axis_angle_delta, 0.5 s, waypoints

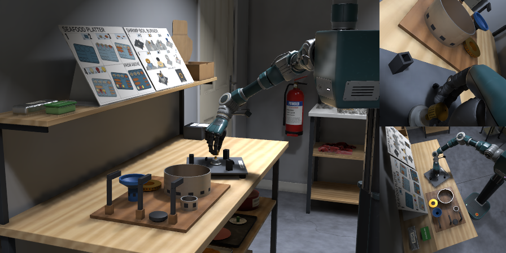R 359 -566 909, 12 -2 -99, 54 84 5, 20, tips 15 29 124, 24 64 125, 7 65 125, -10 42 56, -22 42 51. Base. Camera 590 1384 1390, -6 -98 -19, -100 6 0

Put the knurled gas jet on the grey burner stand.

position: 0.0 -0.2 -1.4; rotation: -0.75 -0.65 0.09 0.4; gripper: 0.5; thumb: 0.0 0.8 -0.2; index: 0.0 -0.3 -0.1; middle: 0.0 -0.5 -0.2; ring: -0.1 0.0 0.0; little: 0.0 0.0 0.0
